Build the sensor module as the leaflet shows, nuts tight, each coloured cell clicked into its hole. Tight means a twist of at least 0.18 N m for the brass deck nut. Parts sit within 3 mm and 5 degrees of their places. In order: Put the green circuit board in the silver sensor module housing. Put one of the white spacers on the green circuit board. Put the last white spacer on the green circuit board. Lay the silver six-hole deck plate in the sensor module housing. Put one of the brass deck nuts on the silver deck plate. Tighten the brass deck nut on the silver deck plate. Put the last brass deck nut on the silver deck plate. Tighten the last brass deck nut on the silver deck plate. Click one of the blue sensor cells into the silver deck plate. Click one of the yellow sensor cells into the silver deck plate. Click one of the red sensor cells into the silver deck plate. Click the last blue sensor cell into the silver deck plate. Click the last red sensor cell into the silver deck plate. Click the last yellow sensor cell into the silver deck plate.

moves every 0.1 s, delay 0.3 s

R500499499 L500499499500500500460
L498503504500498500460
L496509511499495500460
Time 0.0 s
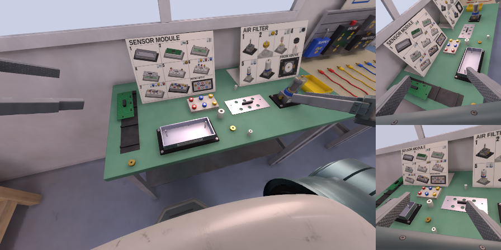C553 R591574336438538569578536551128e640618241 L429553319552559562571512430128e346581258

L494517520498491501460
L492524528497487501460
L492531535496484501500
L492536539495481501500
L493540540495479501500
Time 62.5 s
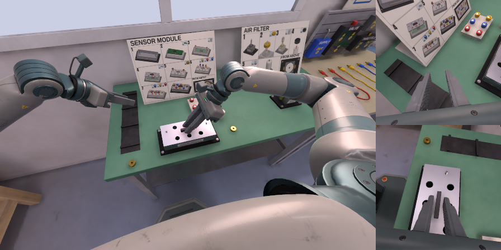C553 R499617332446583485474500597022e619576338 L441599355537575555583500444034e351575270

R531483504503491491500e508476500
R542493506504488488500
R549502507505486487500
R552508508506484486500
R553510508507484486500
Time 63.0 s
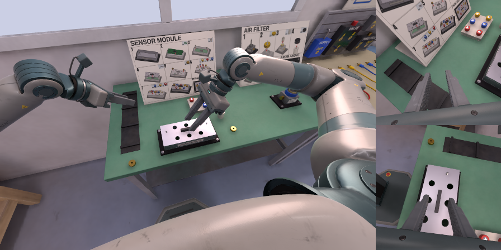C553 R506608333453587484467499594045e621567338 L441599355537575555583500444034e351575270

R552511509508484486500
R552511509508485486500
R552511510509485486500
R551511510509485487500
R549510510510485488500
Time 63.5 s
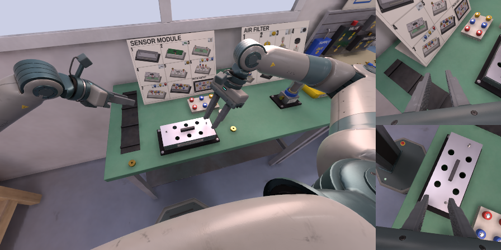C553 R528612337475596485446499584045e628563333 L441599355537575555583500444034e351575270

R543509508509487489500e516492486
R537507507508489491500e515494486
R528505506506491493500
R521503504505493495500
R512502502
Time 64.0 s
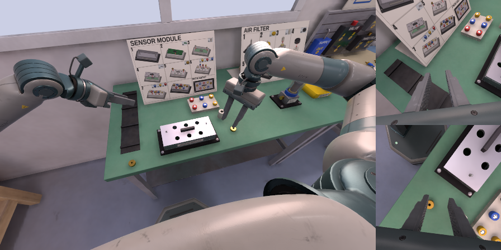C553 R548617342494600495429499571045e635560326 L440599355537575555583500444034e351575270

hold
hold
hold
R498506498
R497513497
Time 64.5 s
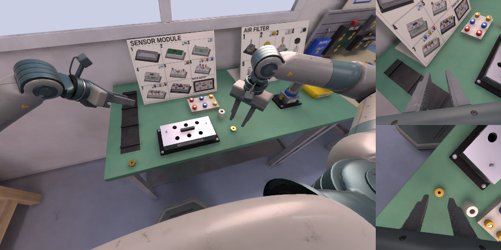C553 R555618343499600500424500565045e638560324 L440599355537575555583500444034e351575270

R496518496500500499500
R496519495
R497518496
R498516497
R499515498
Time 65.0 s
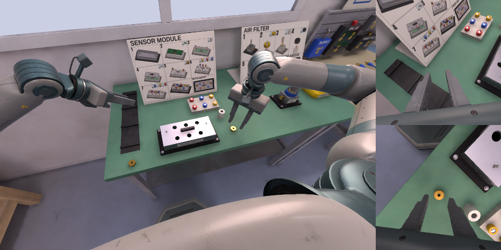C553 R554623343500600500424500565045e637562324 L440599355537575555583500444034e351575270

R499513498
R499509499
R500504499
R500500499501500500500
R500499499501500500460
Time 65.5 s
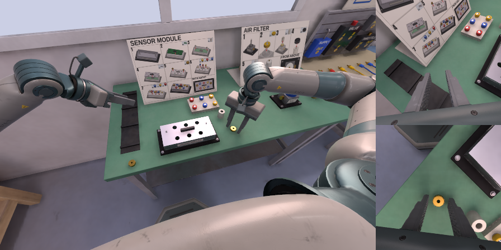C553 R554630342500600500424501565045e636565324 L441599355537575555583500444034e351575270

R500499499501500500460
R500499499500500500475
hold
hold
hold
hold
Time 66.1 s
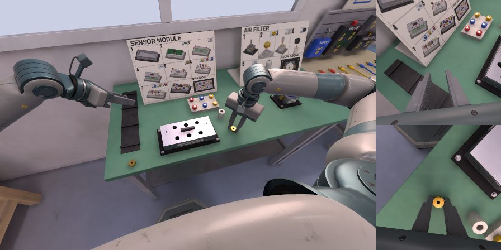C553 R554631342500600500424500565024e636566324 L441599355537575555583500444034e351575270

hold
R499490499
R497481499500498500500
R489471500500494500500
R478468500500488500500
R464466502500483500500e465491535
R454468503500480500500e453490542
R448470504500479499500
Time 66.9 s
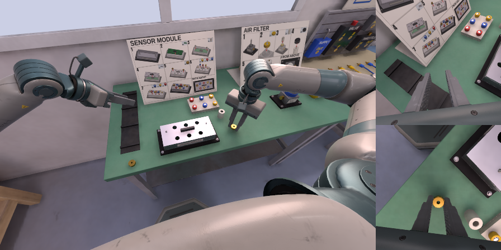C553 R552624342500600500421500562024e633564328 L440599355537575555583500444034e351575270

R447473503500480500500
R450479502500482500500e447490535
R457487501500484500500e456485527
R470499501500488500500e470489517
R483508500500492501500
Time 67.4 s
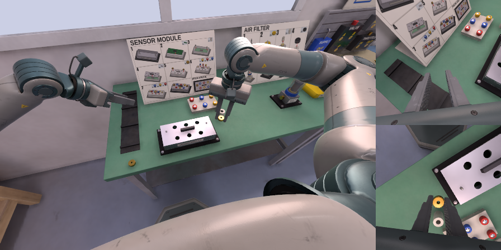C553 R532611344501600500407501537024e612559345 L441599355537575555583500444034e351575270

R494509500500496501500
R499506499
hold
hold
hold
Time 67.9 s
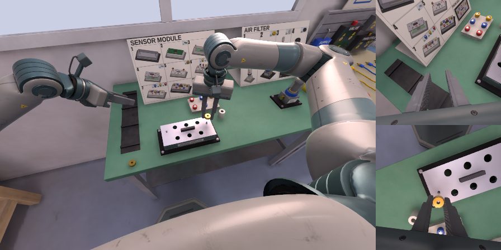C553 R522612344501600500403501523024e605558349 L441599355537575555583500444034e351575270

R499501493
R499502488
R499505488
R499506493
R500507497
R500507499
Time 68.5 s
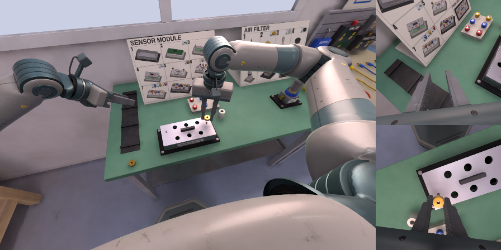C553 R521613342500600500403500523024e604558349 L441599355537575555583500444034e351575270

R501507499
R501507499
hold
R500502499
hold
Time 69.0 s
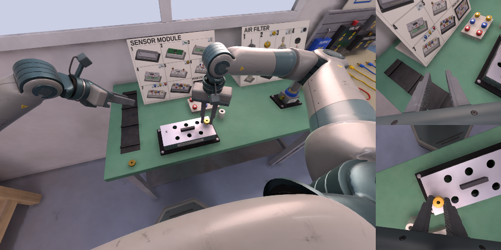C553 R521616341501600500403500523024e604560349 L441599355537575555583500444034e351575270

hold
R500500499500522500500
R500500499500545500500
R500500499500561501500e501501499
R500500499500566501500
R500500499500567500500
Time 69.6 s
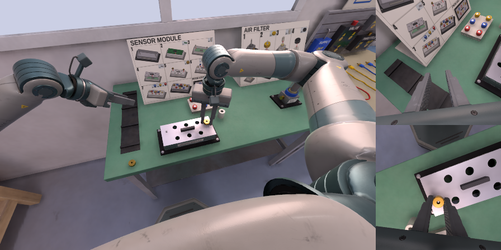C553 R521617341500600500406500535024e604561349 L441599355537575555583500444034e351575270

R500500499500567500500
R500500499501567500500e498501501
R500500499501567500500
R500500498501567500500
R500500498500567501500
